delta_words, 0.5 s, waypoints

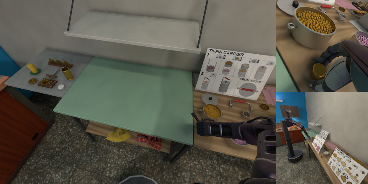R 384 742 317, -6 97 23, 97 0 25, 37, tips 12 15 104, 20 65 105, 5 65 105, -8 34 55, -18 33 50. Base. Camera 757, 0 78 62, 100 0 0

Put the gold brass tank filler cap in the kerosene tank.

R down 2 close 6t501502500i500498501m500498500r500500500l500500500
